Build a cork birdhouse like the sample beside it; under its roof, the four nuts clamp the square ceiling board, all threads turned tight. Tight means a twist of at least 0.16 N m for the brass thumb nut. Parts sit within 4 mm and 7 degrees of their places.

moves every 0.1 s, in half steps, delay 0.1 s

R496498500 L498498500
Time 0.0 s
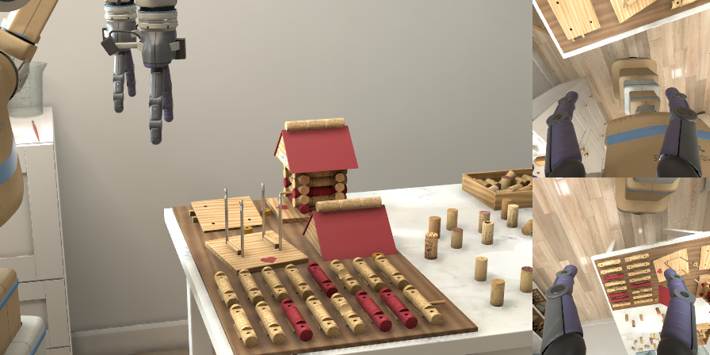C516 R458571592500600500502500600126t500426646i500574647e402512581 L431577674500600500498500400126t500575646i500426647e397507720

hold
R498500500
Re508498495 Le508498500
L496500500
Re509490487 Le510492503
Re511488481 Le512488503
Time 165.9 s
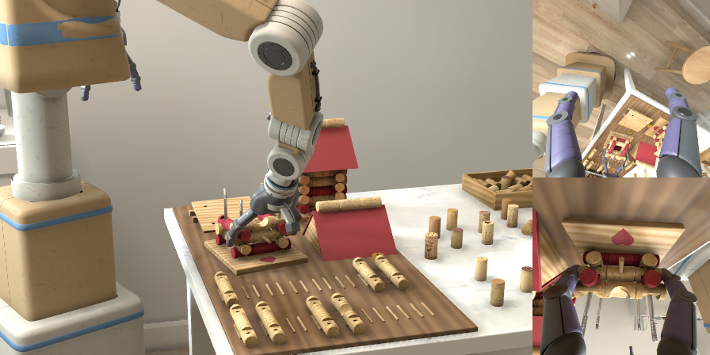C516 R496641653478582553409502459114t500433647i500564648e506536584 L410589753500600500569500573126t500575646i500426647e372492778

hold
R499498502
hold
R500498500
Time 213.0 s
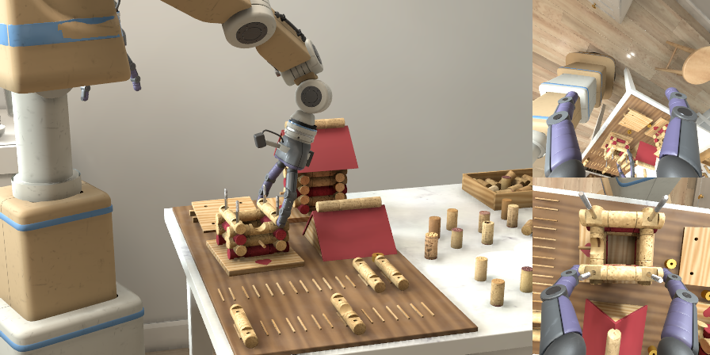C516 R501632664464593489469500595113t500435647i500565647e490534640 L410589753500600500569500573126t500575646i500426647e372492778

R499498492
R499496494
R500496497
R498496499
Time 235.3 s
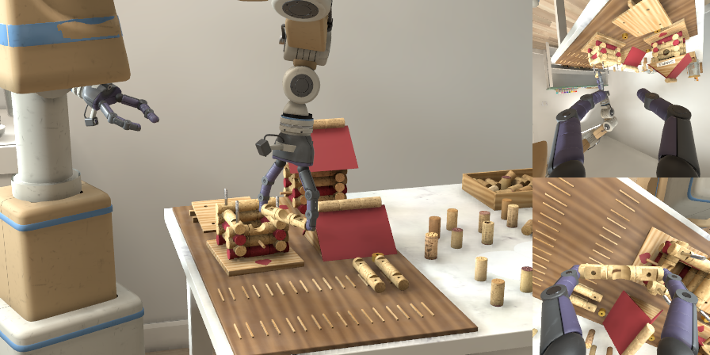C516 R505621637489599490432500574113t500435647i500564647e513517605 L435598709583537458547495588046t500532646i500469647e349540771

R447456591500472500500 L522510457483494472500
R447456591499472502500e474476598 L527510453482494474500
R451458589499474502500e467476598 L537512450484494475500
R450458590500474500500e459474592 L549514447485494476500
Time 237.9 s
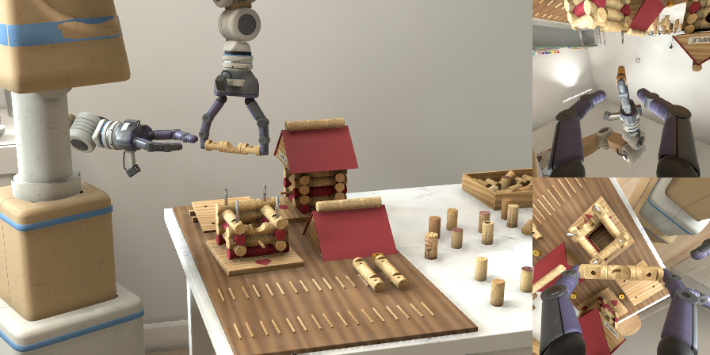C516 R483602679494599486408500540113t500435647i500564647e496506643 L456604689592500460540500592046t500532646i500469647e366566746

L543496479
L551496475
L551498475
L544498478
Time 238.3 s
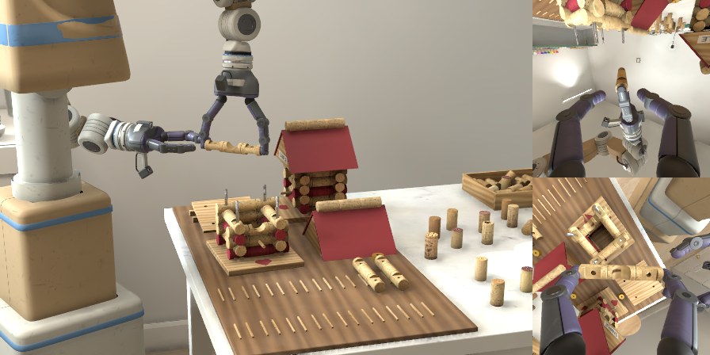C516 R483602679494599486408500540113t500435647i500564647e496506643 L466604685592500460540500592046t500532646i500469647e373567741

L533498482
L524496488
L512496494
hold
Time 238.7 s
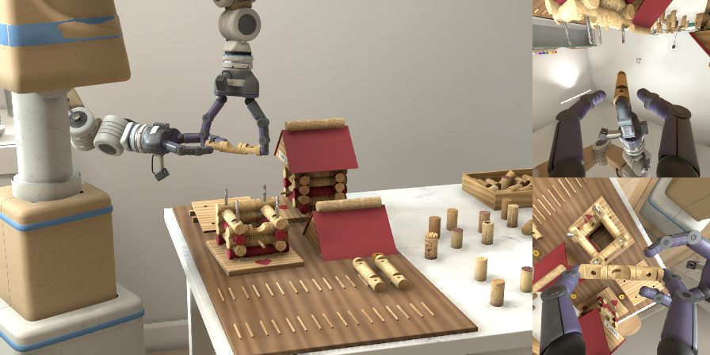C516 R483602678494599486408500540113t500435647i500564647e496506643 L473604682592500460540500592046t500532646i500469647e377568738

hold
L497498498
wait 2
Lt500495500i500505500
hold
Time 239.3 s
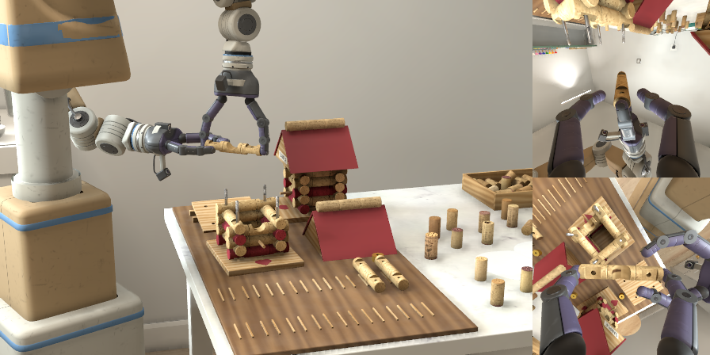C516 R483602678494599486408500540113t500435647i500564647e496506643 L473604682592500460540500592046t500532646i500469647e377568738

Lt500494500i500505500
Lt500494500i500505500
Lt500494500i500505500
Lt500494500i500505500
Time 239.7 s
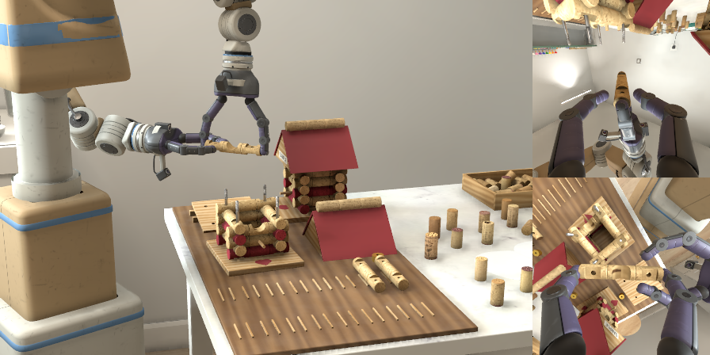C516 R483602678494599486408500540113t500435647i500564647e496506643 L473604682592500460540500592032t500524646i500475646e377568738

Lt500494500i500505500
Lt500495500i500505500
Lt500495500i500505500
Lt500499500i500505500
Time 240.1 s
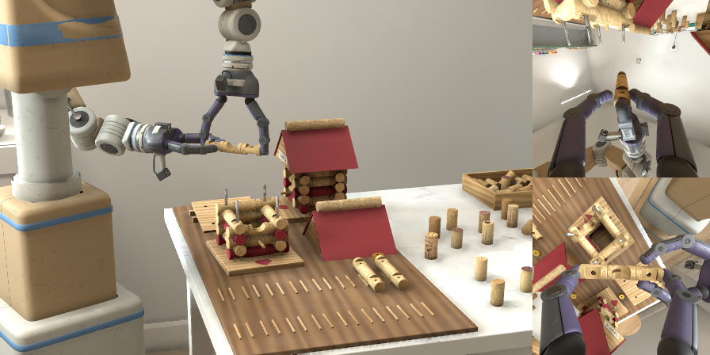C516 R483602678494599486408500540113t500435647i500564647e496506643 L473604682592500460540500592020t500518646i500481647e377568738

Li500505500
Li500505500
Li500505500
Lt500495498i500504498
Lt500490496i500510495
Lt500485494i500517492
Li500518492
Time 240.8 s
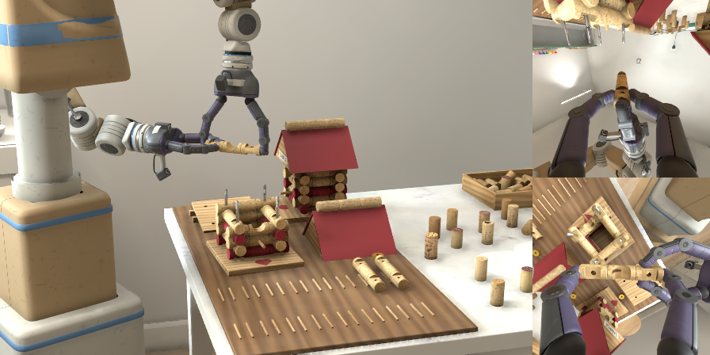C516 R483602678494599486408500539115t500434647i500566647e496506643 L473604682592500460540500592013t500516646i500486646e377568738

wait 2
Rt500519502i500470502
Rt500499500i500500501 L498498499
Rt500498500i500502500
Rt500496500i500503500
Rt500494500i500505500
Rt500494500i500506500
Rt500497500i500503500
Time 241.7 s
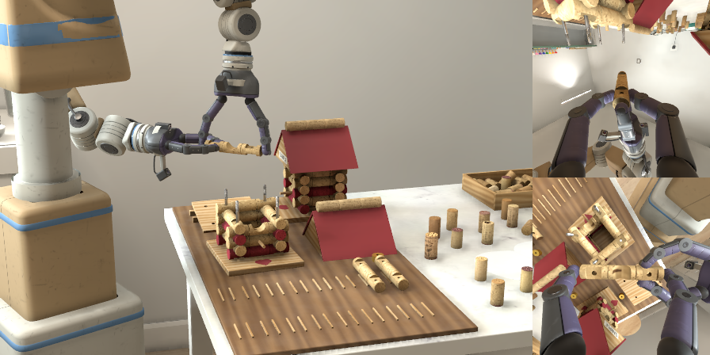C516 R483602679494599486408500540126t500427647i500573647e496506643 L473604682592500460540500592013t500515646i500486646e377568738

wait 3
R500490497
R500476497
R498458499
R497440498e496450499
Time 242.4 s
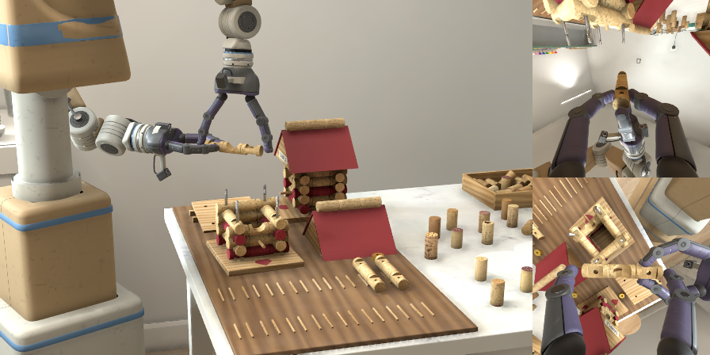C516 R483599679494599486408500540126t500427647i500572647e497503642 L473604682592500460540500592013t500515646i500486646e377568738

R497428498e493438500
R497426498e492436497
R500438497e494448495
R500454497e490462500
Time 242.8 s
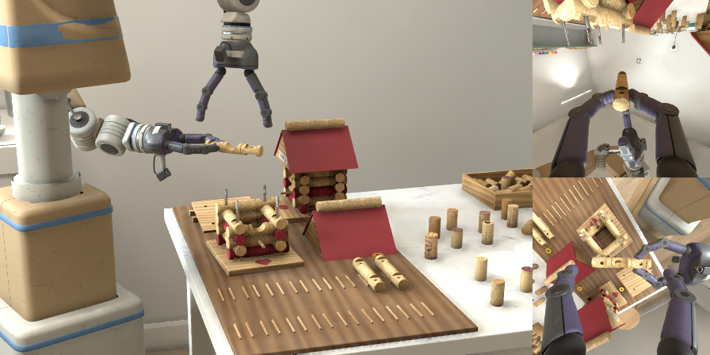C516 R483585679494599487408500540126t500427647i500572647e496489641 L473604682592500460540500592012t500515646i500486646e377568737

R500474497e496484499 L500498497480500510500
L498498499441498526500
R497496498 L498498499414498538500
L498498499403500543500e484506495
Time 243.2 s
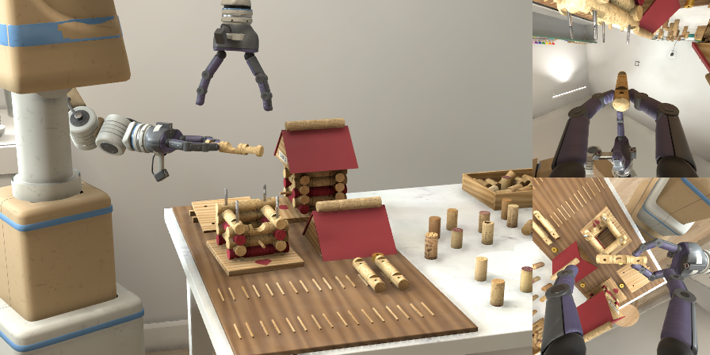C516 R483581679494599486408500540126t500427647i500572647e496487640 L473604682592501461537531588012t500515646i500486646e374569737

L498496499403500540500
R500498497 L498498499403500540500
L498498499403500543500
L498496499403500543500
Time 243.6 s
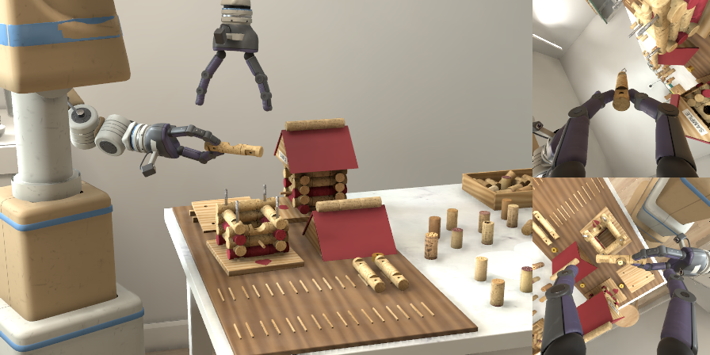C516 R483580678494599486408500540126t500427647i500572647e496487640 L473604682592501460517589542012t500515646i500486646e369571735

L498496499404500541500
L498498499402500541500e486508485
L500498497404500541500
L500498497404500541500
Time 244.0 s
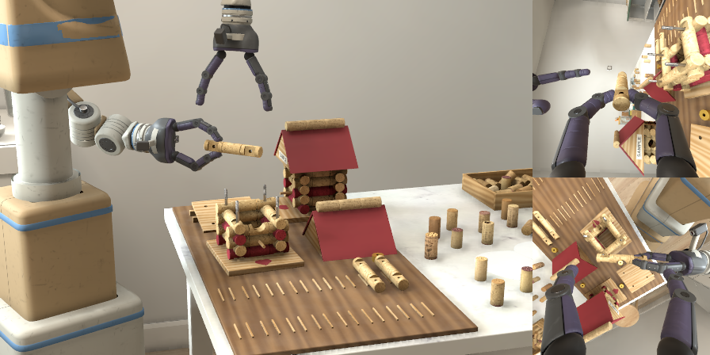C516 R483580678494599486408500540126t500427647i500572647e496487640 L473604682592501460487595472012t500515646i500486646e365573731

L498498499403498540500
L497498498402498541500
L497498498400500543500e490506483
L498496499402500541500
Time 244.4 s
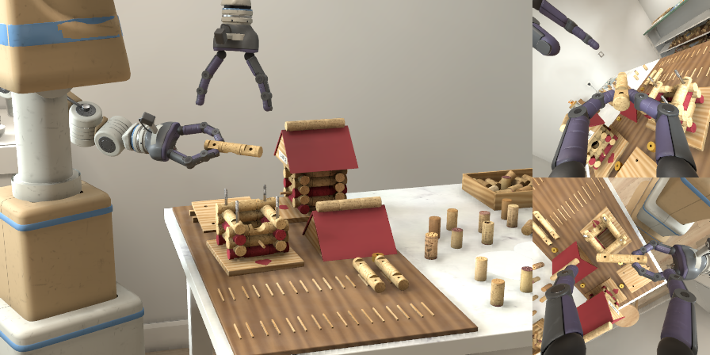C516 R483580678494599486408500540126t500427647i500572647e496487640 L473604682592500461465545418012t500515646i500486646e362574727

L500496500426500532500
L498498499462500517500
hold
hold
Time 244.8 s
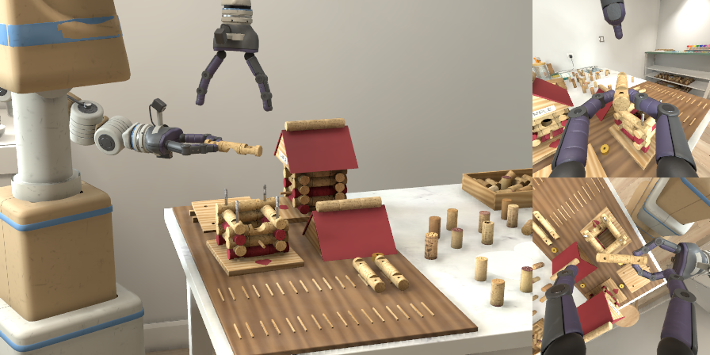C516 R483580678494599486408500540126t500427647i500572647e496487640 L473604682592500460460499408012t500515646i500486646e360575724

hold
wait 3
R497516498
R497538498500502500500
R498560496
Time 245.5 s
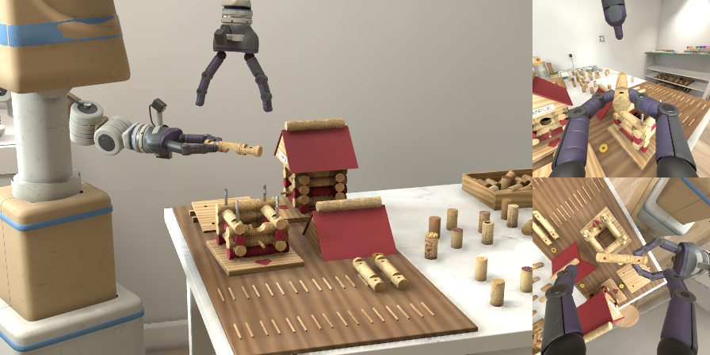C516 R482583678494599486408500540126t500427647i500572647e496490641 L473604682592500460460500408012t500515646i500486646e360575724

R496572495500502500500
R496566495
R497550498
R498536499
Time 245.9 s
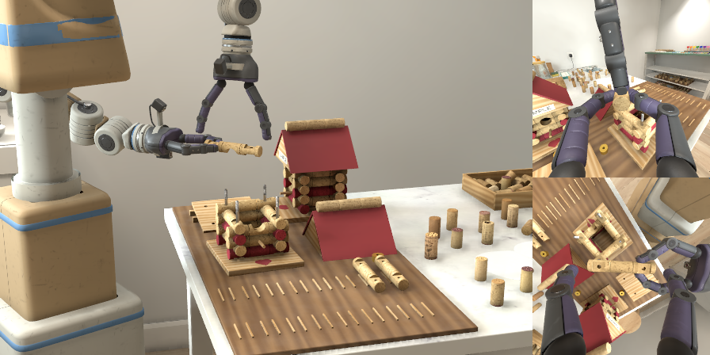C516 R482597678493599486409499541126t500427647i500572647e496500643 L473604682592500460460500408012t500515646i500486646e360575724

R498526499
R500514497
hold
hold
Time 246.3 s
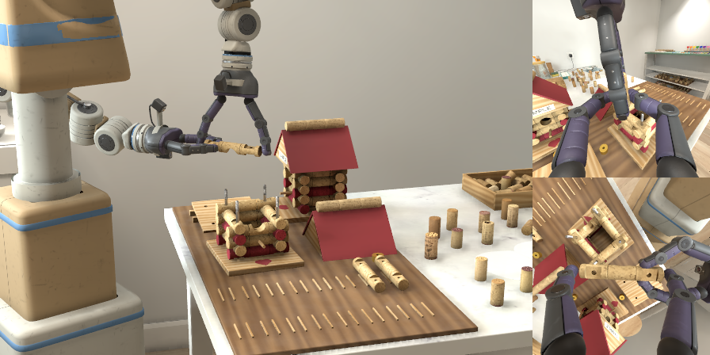C516 R482603678493599486409500541126t500427647i500572647e496503644 L473604682592500460460500408012t500515646i500486646e360575724

hold
hold
hold
R496496499
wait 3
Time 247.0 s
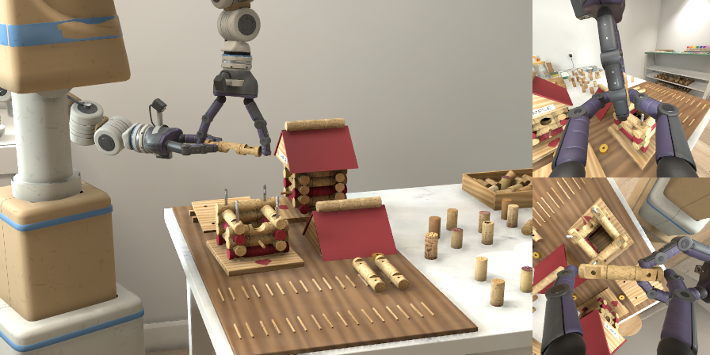C516 R482602678493599486409500541124t500429647i500570647e496503644 L473604682592500460460500408012t500515646i500486646e360575724

Rt500504500i500496500
hold
Rt500504499i500496499
Rt500503499i500496499
Rt500503500i500496500
Rt500501500i500495500
Rt500512503i500480503
Rt500526504i500459502
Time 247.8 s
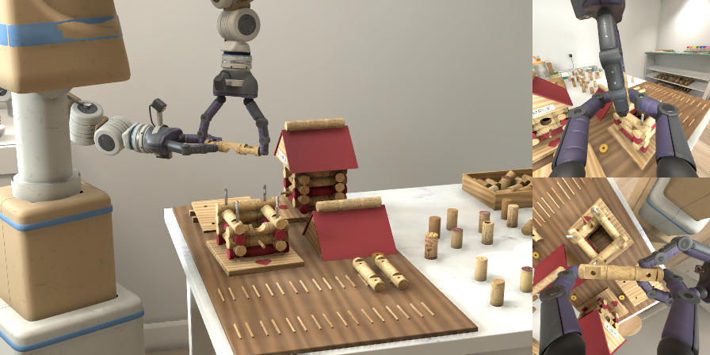C516 R482603678493599486409500541115t500433646i500565646e496503644 L473604682592500460460500408012t500515646i500486646e360575724

Rt500539502i500443496
hold
Rt500539500i500443494
hold
Ri500442494
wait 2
Lt500494498i500510496
Lt500499500i500501500
L500496497t500502500i500498500
Lt500504500i500496500
R498498499 Lt500511500i500489500
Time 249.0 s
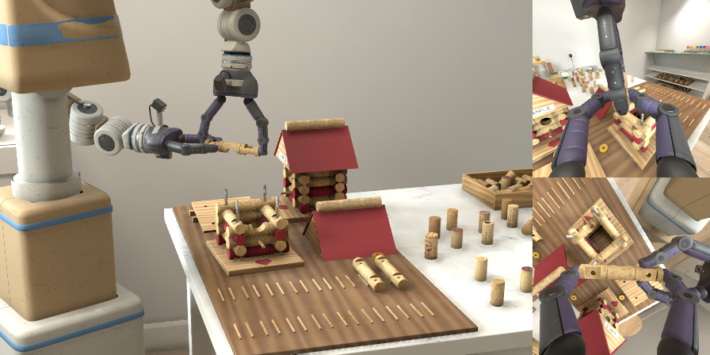C516 R482602678493599486409500541113t500435646i500564647e496503644 L473604682592500460460500408016t500517646i500484646e360575724

Lt500518500i500481500
Lt500513500i500486500
Lt500506500
L498498499i500498500
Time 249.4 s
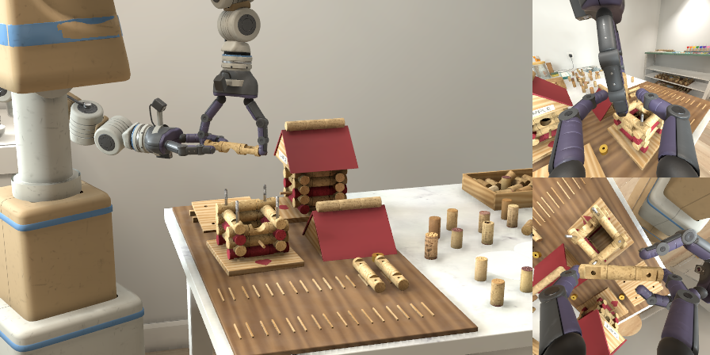C516 R482603678493599486409499541113t500435646i500564647e496503644 L473604682592500460460500408048t500533646i500469646e360575724

hold
hold
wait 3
L489498502
L470498510
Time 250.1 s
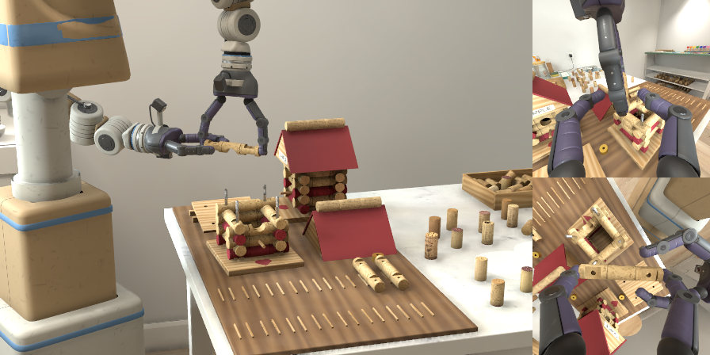C516 R482603678493599486409500541113t500435646i500564647e496503644 L472604682592500460460500408048t500533646i500468646e360575725

L454498518
L443498523
L434496525
L420496533
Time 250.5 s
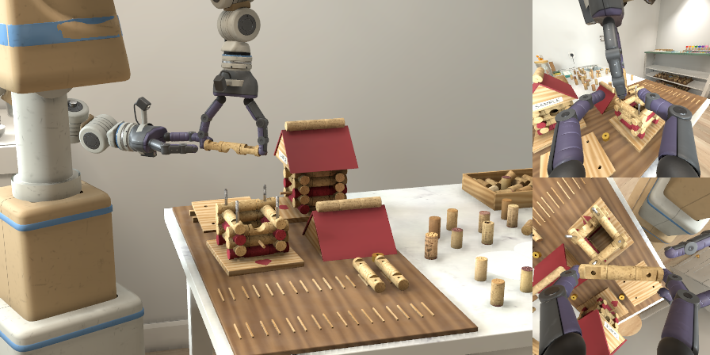C516 R482603678493599486409500541113t500435646i500564647e496503644 L461604687592501460460500408048t500533646i500468646e349573729

R500500493500498500500 L412498537e432474537
R505504486500490500500 L411498536
R510508477500482500500 L423496530
R514512468500472500500 L443496523
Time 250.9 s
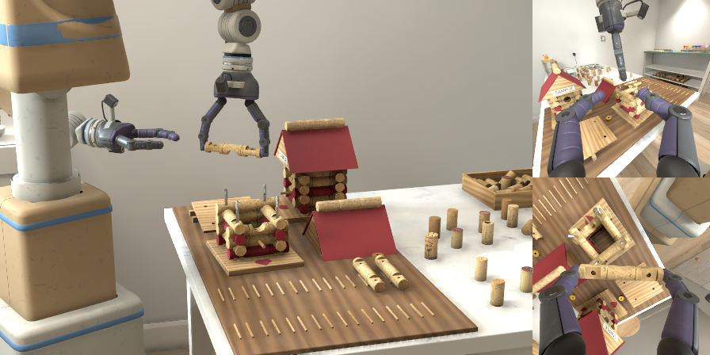C516 R483604676494599486406500535113t500435646i500564647e497503643 L443604695592501460460500408048t500533646i500468646e334567736

R516516462500466500500 L467498510521500488500
R517516460500466500500e510496487 L488498503560500473500
R516516462500466500500e510494490 L498498499586500462500
R519516462501466498500e512500484 L500498497598502459500
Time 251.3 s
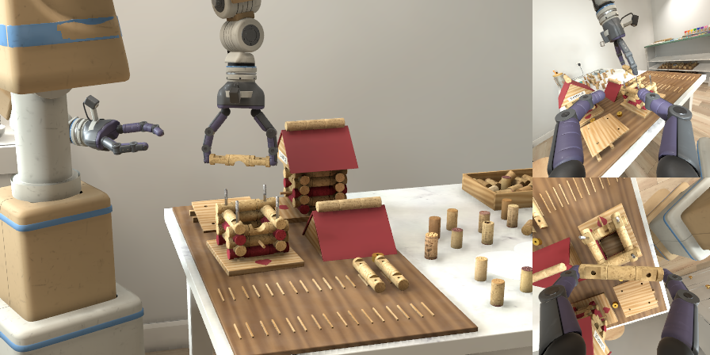C516 R487608668498599484400500510113t500435646i500564647e499502640 L439604697592500461464539415048t500533646i500468646e332565739

R517516460501466498500e520514477 L500498497598502459500
R517516460500466500500e518516476 L500498497600500457500
R515516464500466500500e514512475 L500498497597500457500
R515514464500468500500e516516479 L500498497597500457500
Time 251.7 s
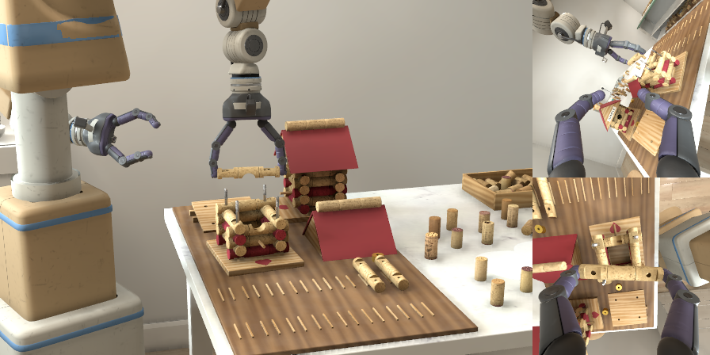C516 R491612661502599485401500485113t500435646i500564647e503505635 L438604697592500460485593466048t500533646i500468646e335564742

R513512470500474500500e514516478 L500498497600500457500
R508508479500482500500e510518483 L500496497598500459500
R505504486500490500500 L500496497578500469500
R500500493500496500500 L498498499538500483500
